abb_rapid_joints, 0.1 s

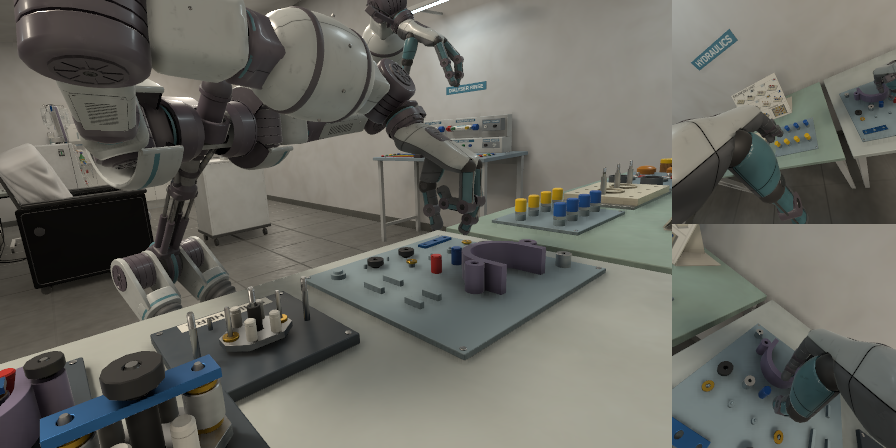R joints 139 33 -104 115 -117 84 -82, 731 -30 79, 0 0 -100, 97 -24 0, 15, tips 21 33 153, 23 83 155, 9 54 92. L joints 124 78 -44 125 90 -102 44, 539 380 347, 0 0 -100, -100 0 0, 119, tips 22 14 152, 30 -130 154, 6 -130 154. Torso joints 332. Camera 941 -677 241, -55 80 -23, 83 55 -7
T_ROB_R: MoveAbsJ [139.2,33.2,-103.8,114.6,-117.2,83.8,-81.9], vmax, fine, tool0;
T_ROB_R: g_MoveTo 15.4;
T_ROB_R: Set_thumb [20.7,32.9,153.2];
T_ROB_R: Set_index [22.8,83.3,154.7];
T_ROB_R: Set_middle [9.0,54.0,92.2];
T_ROB_L: MoveAbsJ [123.6,78.3,-43.7,125.3,89.8,-102.1,44.0], vmax, fine, tool0;
T_ROB_L: g_MoveTo 119.0;
T_ROB_L: Set_thumb [21.5,13.6,151.9];
T_ROB_L: Set_index [29.9,-129.6,153.6];
T_ROB_L: Set_middle [5.8,-130.1,154.5];
Set_torso [331.6];

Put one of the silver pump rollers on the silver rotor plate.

T_ROB_R: MoveAbsJ [137.6,28.8,-103.3,110.9,-118.4,83.0,-81.5], vmax, fine, tool0;
T_ROB_R: g_MoveTo 15.9;
T_ROB_R: Set_thumb [20.9,32.8,153.2];
T_ROB_R: Set_index [22.8,82.5,154.7];
T_ROB_R: Set_middle [9.0,54.3,92.2];
T_ROB_L: MoveAbsJ [123.7,78.3,-43.6,125.4,89.8,-102.1,44.1], vmax, fine, tool0;
